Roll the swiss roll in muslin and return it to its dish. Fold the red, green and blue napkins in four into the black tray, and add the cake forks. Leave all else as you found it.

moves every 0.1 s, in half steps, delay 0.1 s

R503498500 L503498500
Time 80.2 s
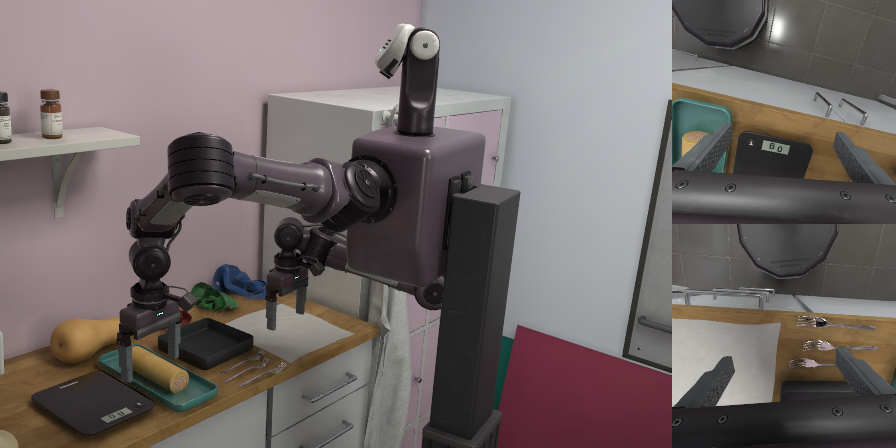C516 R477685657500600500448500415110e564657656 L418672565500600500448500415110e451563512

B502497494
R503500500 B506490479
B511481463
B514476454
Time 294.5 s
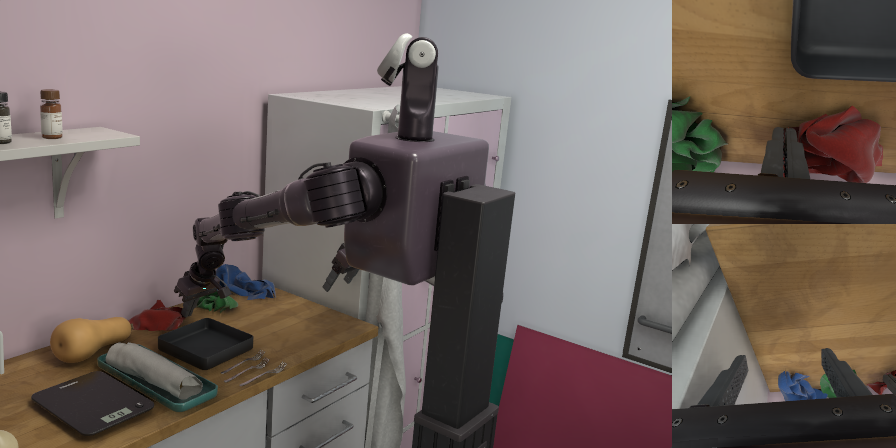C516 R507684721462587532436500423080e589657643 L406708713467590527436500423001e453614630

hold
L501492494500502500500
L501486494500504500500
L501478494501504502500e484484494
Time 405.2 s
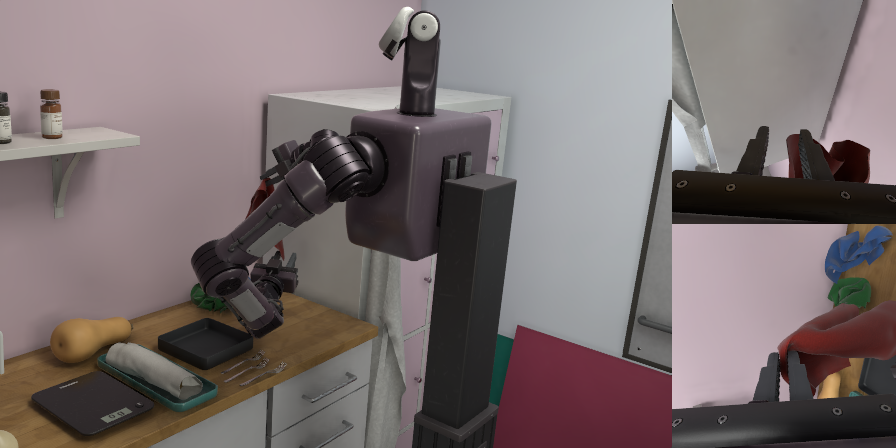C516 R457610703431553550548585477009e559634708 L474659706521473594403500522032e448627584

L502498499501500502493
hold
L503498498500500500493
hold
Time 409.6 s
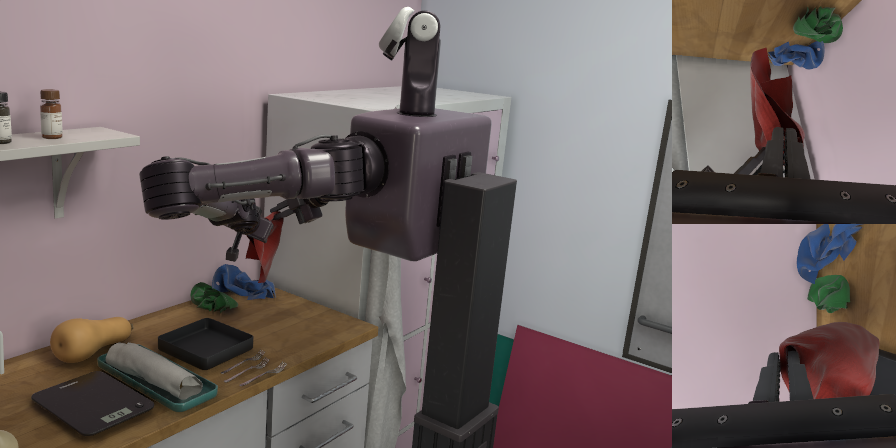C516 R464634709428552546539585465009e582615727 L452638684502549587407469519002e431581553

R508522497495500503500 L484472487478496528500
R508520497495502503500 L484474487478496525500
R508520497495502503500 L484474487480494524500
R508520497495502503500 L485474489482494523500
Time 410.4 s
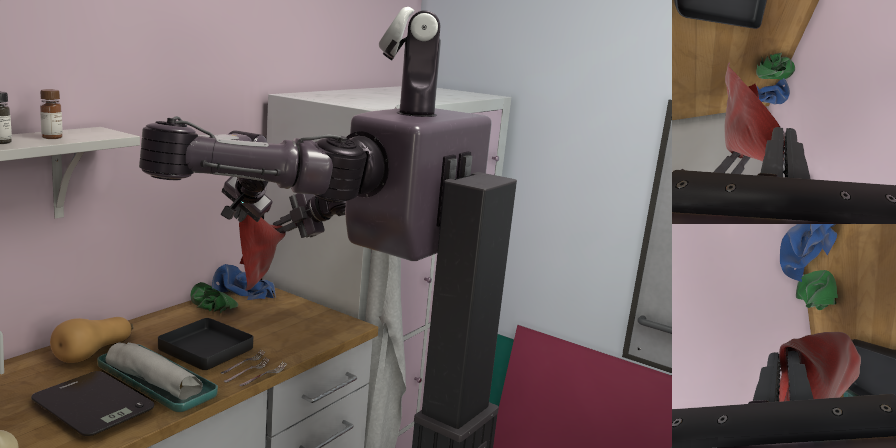C516 R466643709426552543534584457009e583607732 L445627679476567570421444526002e428566563

R503510498498500501510 L495484493497498507500
R502508496498500501504 L498488494501498504500
R504506495500500500516 L499490496
L499490496
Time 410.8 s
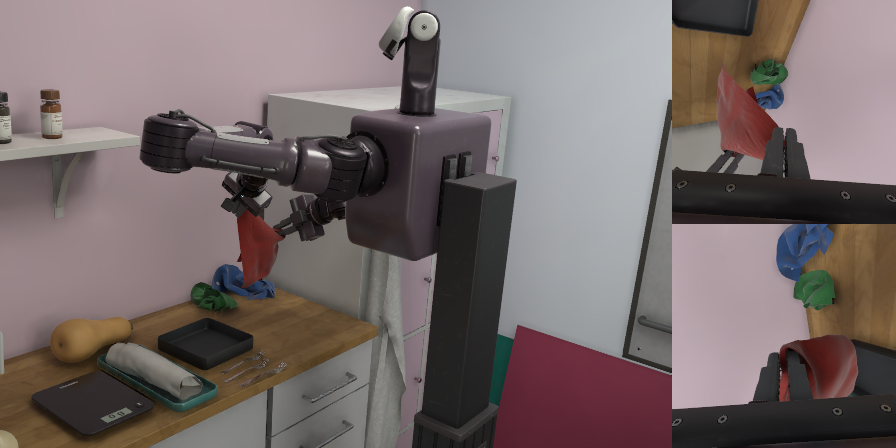C516 R466645709426552543533584457016e582605733 L444624678472567568424441526002e428564565

R502502499500500500509 L500490497501500502500
R503504498 L500492497
R507502495501500502511 L500492497501500502500
R508500494 L502490496
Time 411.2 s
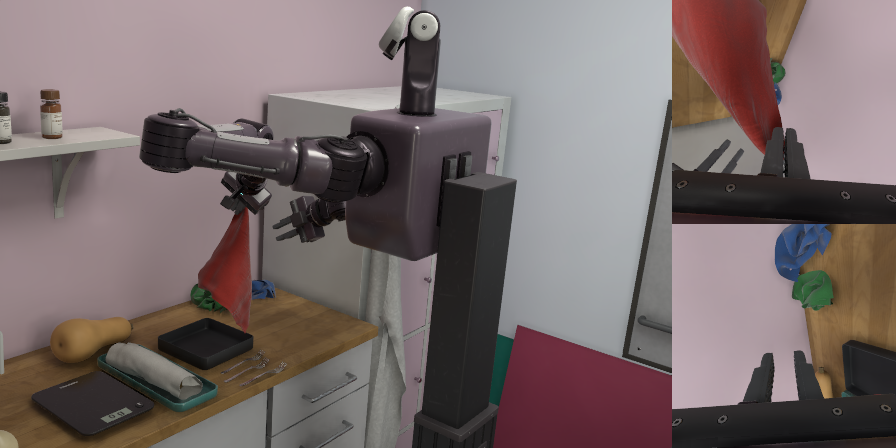C516 R466646709426552543534584457028e582605733 L443623677471567569424440526002e428563564

R507502493500500500500 L502488496501500502500
R510504490 L500488497
R515504490497502502504 L500488497501500502500
R521504488496502505500 L500486497
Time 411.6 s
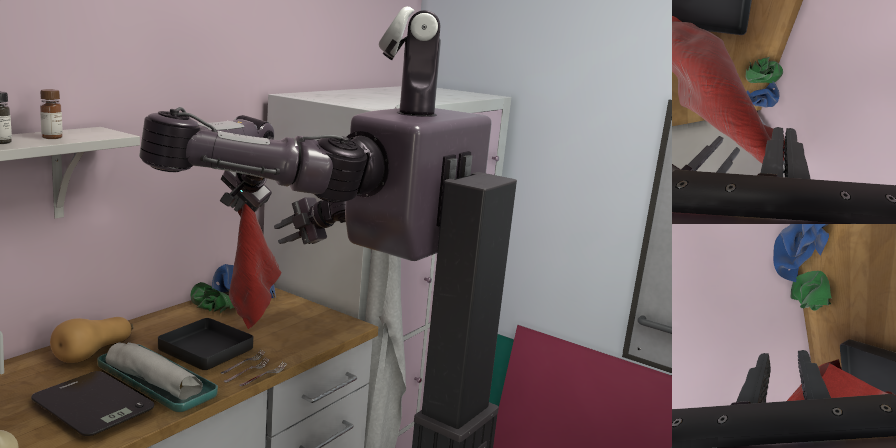C516 R468646707426552543533584456033e581604733 L443620677470566569425440525002e428562563

R525506487495502506500 L499486496501498502500
R528506488493502507500 L499486496
R531506488493502507503 L500486497501500502500
R532506487493502507500 L500486497
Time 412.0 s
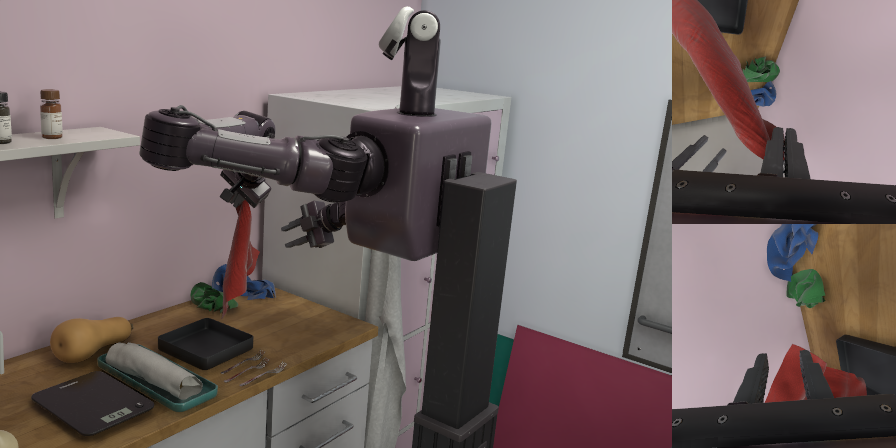C516 R473648705424550542528583452037e582603734 L442618677469565569425439525002e429562563

R531506488493502507500e504500499 L502486496501500502500
R526506489493502507500 L502488496
R523504491495502506504 L500492497501500502500e502492499
R519504492496502505500 L500494497
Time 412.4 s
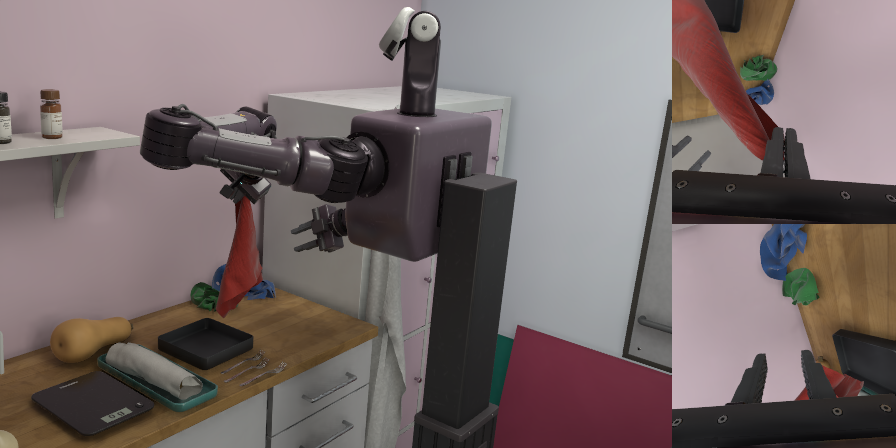C516 R479649703422549540523581447040e584603734 L442615676469565570425438524002e429561562

R513500494498502504500
R507500495 L502498499
L502498499
hold
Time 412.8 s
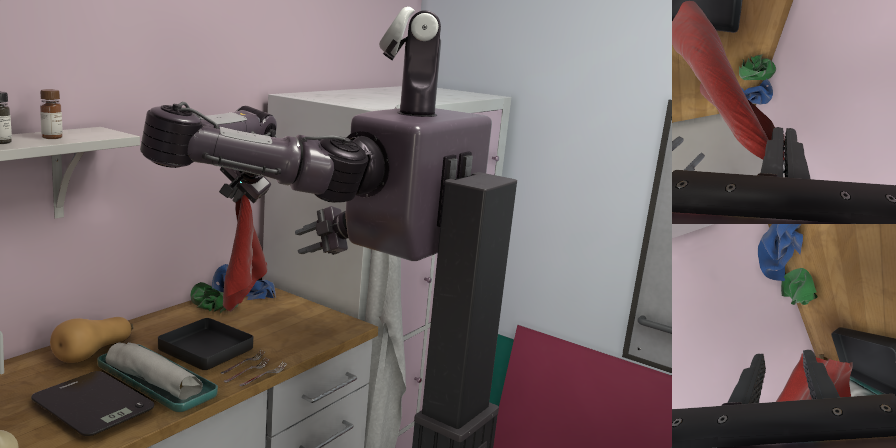C516 R481650703422547540521581445041e585604733 L442615676469564570426438524002e429560562

hold
hold
hold
R501498494
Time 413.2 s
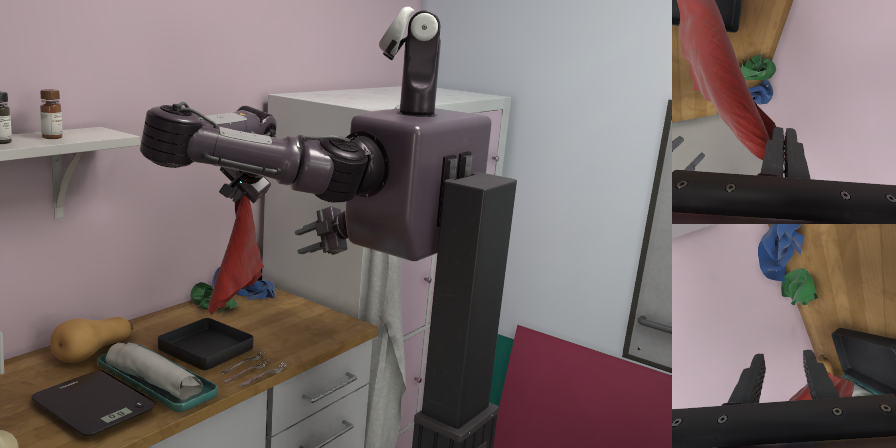C516 R481650703422547540521581445041e585604733 L442615676469564570426438524002e429560562

R503498493
hold
R502500496
hold
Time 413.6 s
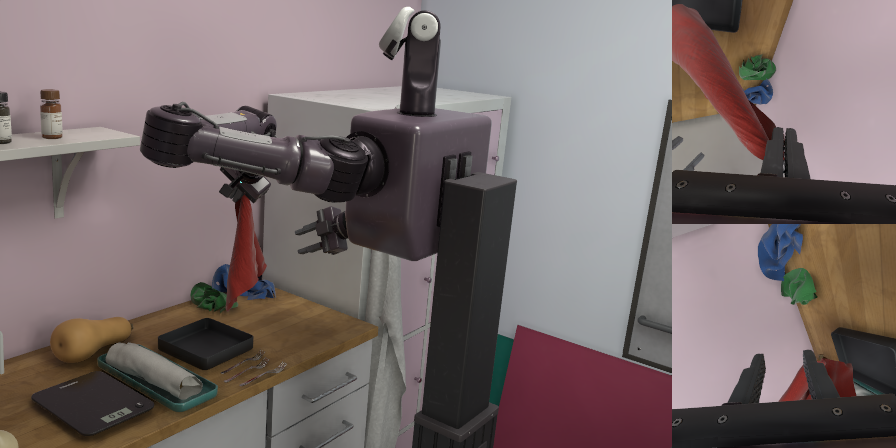C516 R481650702422548540521581445041e585604733 L442615676469564570426438524002e429560562

hold
hold
hold
hold
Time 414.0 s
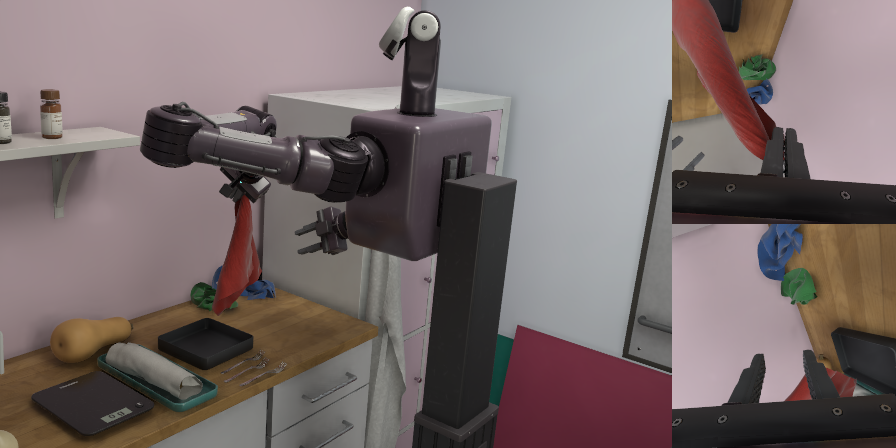C516 R481650702422548540521581445041e584604733 L442615676469564570426438524002e429560562

hold
hold
hold
hold
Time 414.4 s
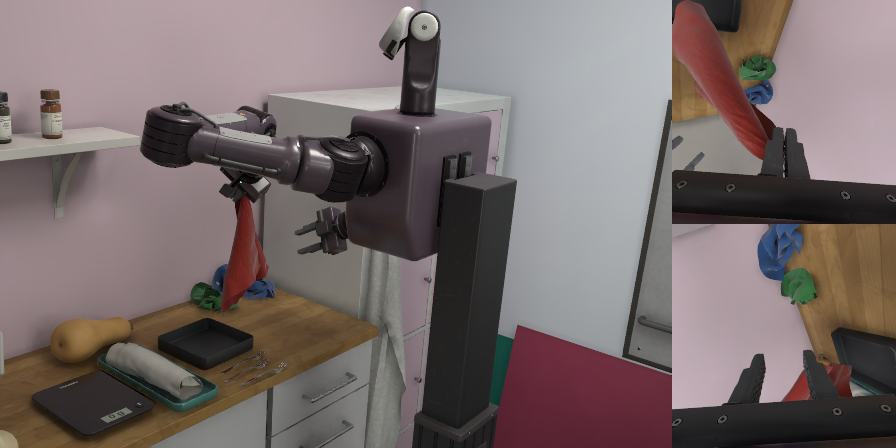C516 R481650702422548540521581445041e584604733 L442615676469564570426438524002e429560562

hold
hold
hold
hold
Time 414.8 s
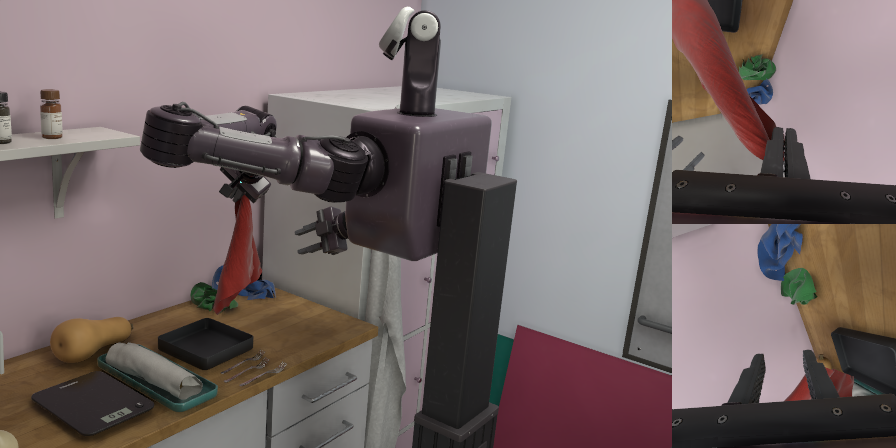C516 R481650702422547540521581445041e584604733 L442615676469564570426438524002e429560562

hold
hold
hold
hold
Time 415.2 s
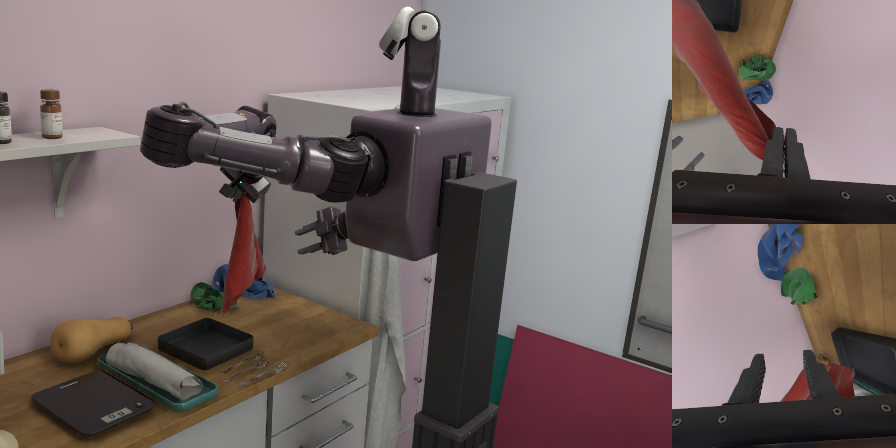C516 R481650702422547540521581445041e584604733 L442615676469564570426438524002e429560562

hold
hold
hold
hold
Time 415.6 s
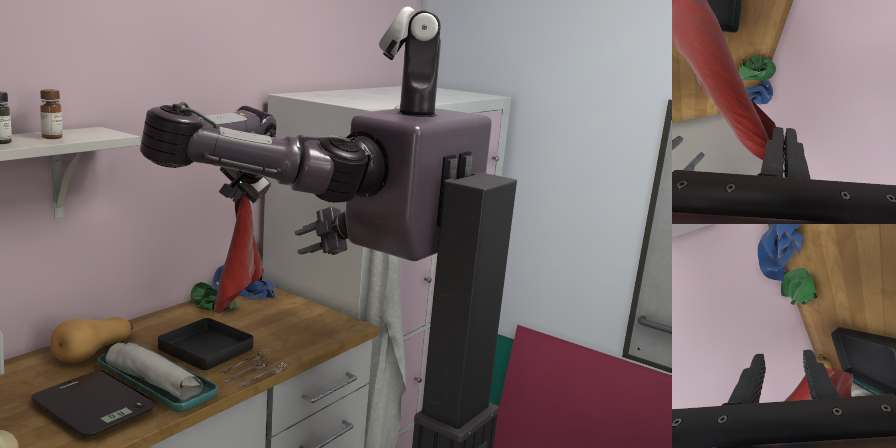C516 R481650702422547540521581445041e584604733 L442615676469564570426438524002e429560562

hold
hold
hold
hold
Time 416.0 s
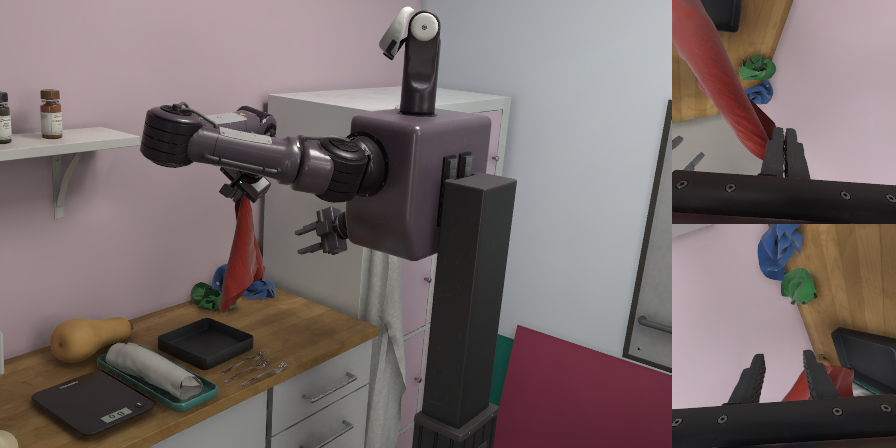C516 R481650702422548540521581445041e584604733 L442615676469564570426438524002e429560562

hold
hold
hold
hold
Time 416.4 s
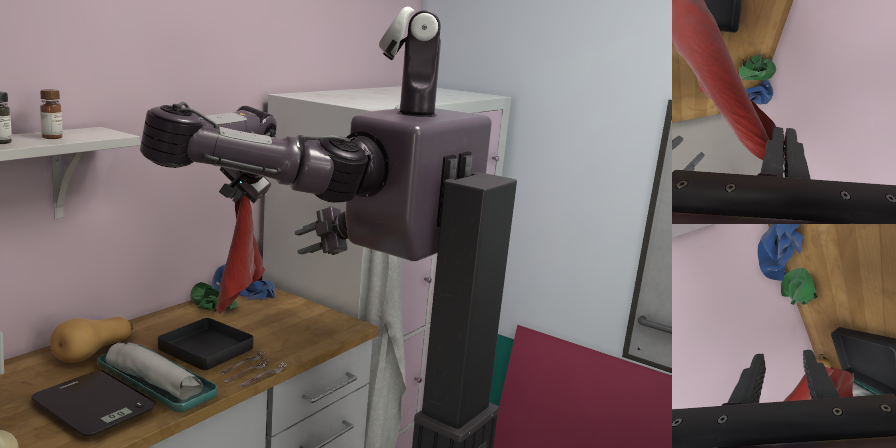C516 R481650702422547540521581445041e584604733 L442615676469564570426438524002e429560562

hold
hold
hold
hold
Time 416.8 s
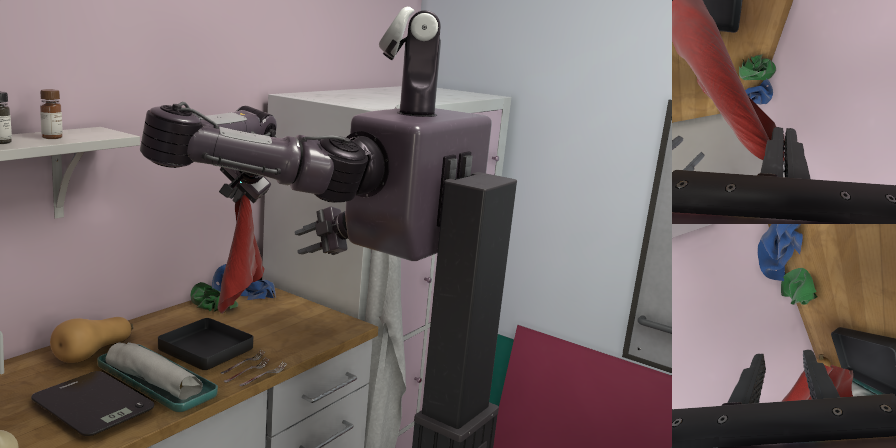C516 R481650702422547540521581445041e584604733 L442615676469564570426438524002e429560562

hold
hold
hold
hold
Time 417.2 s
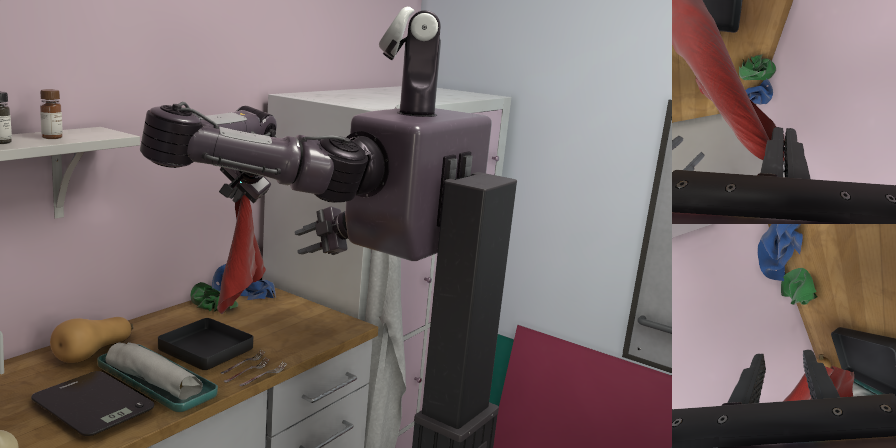C516 R481650702422547540521581445041e584604733 L442615676469564570426438524002e429560562

hold
hold
hold
hold
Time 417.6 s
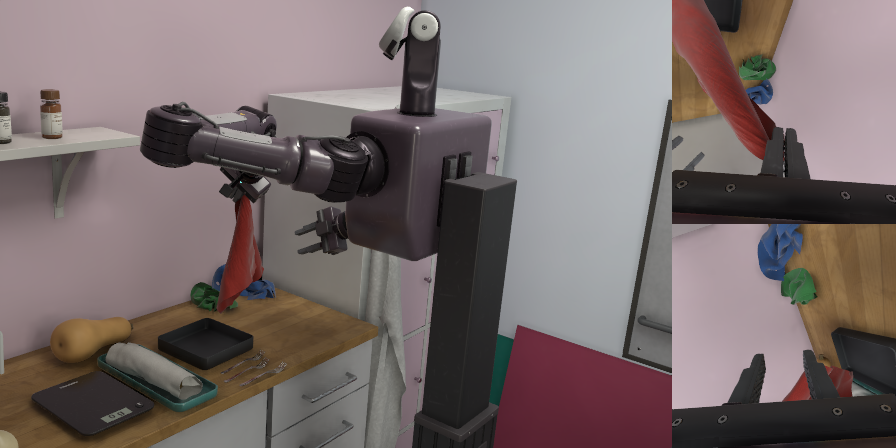C516 R481650702422547540521581445041e584604733 L442615676469564570426438524002e429560562

hold
hold
hold
hold
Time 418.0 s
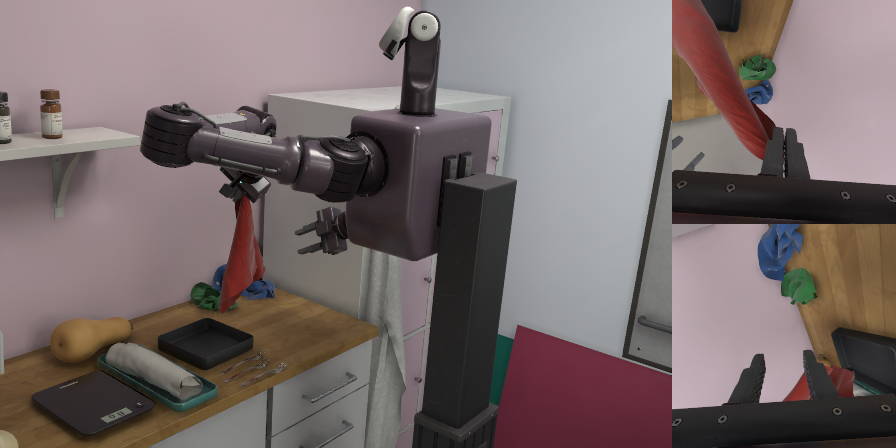C516 R481650702422547540521581445041e584604733 L442615676469564570426438524002e429560562

hold
hold
hold
hold
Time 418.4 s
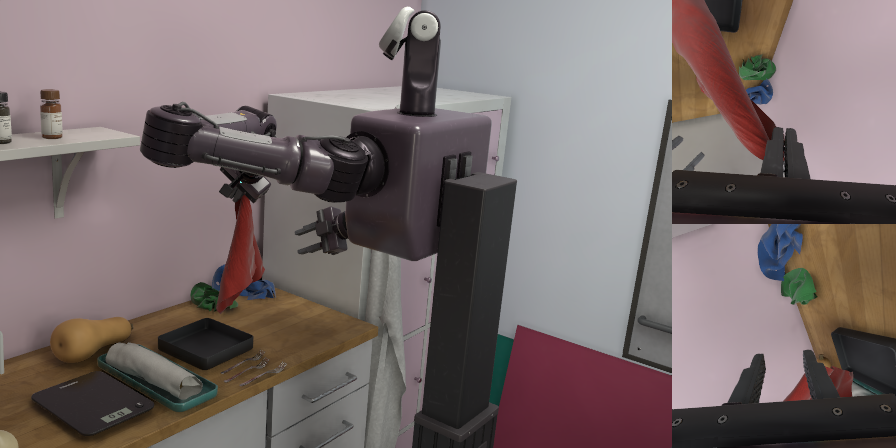C516 R481650702422547540521581445041e584604733 L442615676469564570426438524002e429560562

hold
hold
hold
hold
hold
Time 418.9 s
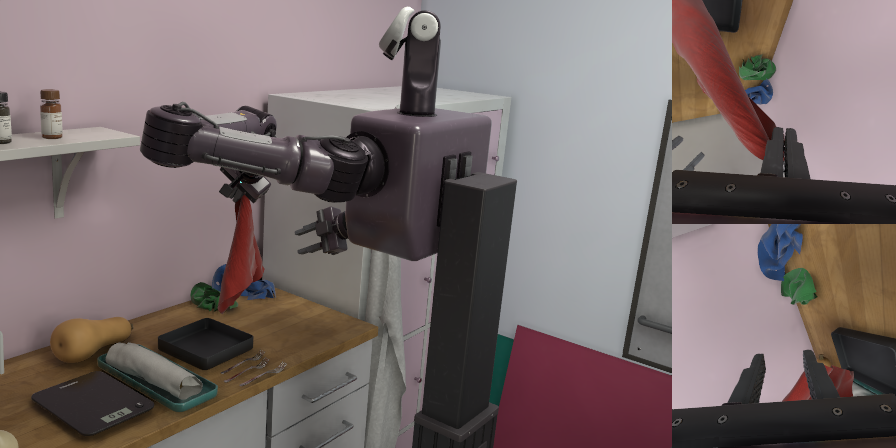C516 R481650702422547540521581445041e584604733 L442615676469564570426438524002e429560562

hold
hold
hold
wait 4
L502498499500502500500
